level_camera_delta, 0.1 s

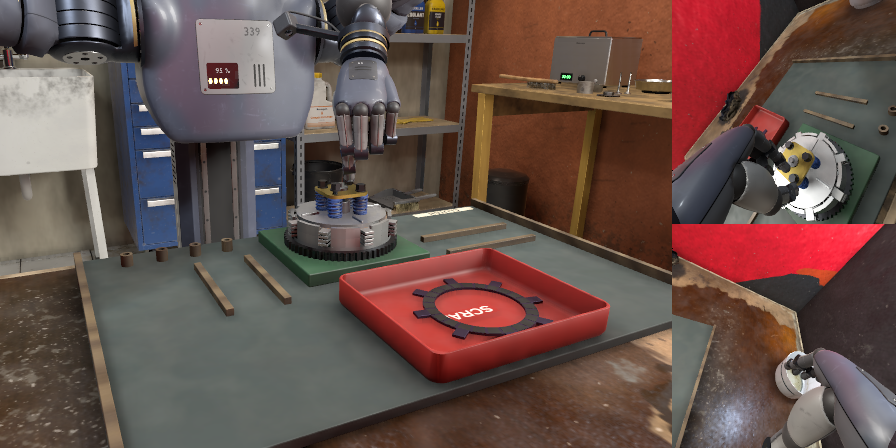R -341 -29 506, 0 100 0, 1 0 -100, 96, tips 15 -12 123, 21 106 124, 4 106 125, -13 107 122, -28 104 102. L 20 156 693, 0 100 1, 1 -1 100, 6, tips 15 -32 125, 16 -62 125, 6 -44 74, -10 -40 66, -21 -40 59. Camera 268, 1 31 95, 100 -2 0

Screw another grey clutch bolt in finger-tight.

R499500500500500500500 L499500500500448500499t500500500i500500500m500500500r500500500l500500500
